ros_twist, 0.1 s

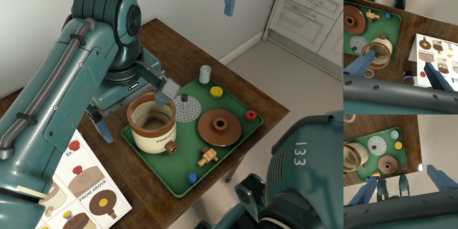R 439 -195 375, 0 0 -100, 0 -100 0, 110. L 366 199 335, 0 0 -100, 0 100 0, 110. Base. Camera 124 306 707, 44 -36 -82, -65 -76 -2

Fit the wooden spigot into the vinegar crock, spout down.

right_twist: {linear: {x: -0.025, y: 0.018, z: -0.051}, angular: {x: 0.06, y: -0.06, z: 0.09}}
right_gripper: {position: 0.110}
left_twist: {linear: {x: -0.022, y: -0.047, z: -0.052}, angular: {x: 0.00, y: 0.00, z: -0.26}}
left_gripper: {position: 0.110}
cmd_vel: {linear: {x: 0.000, y: 0.000}, angular: {z: 0.00}}
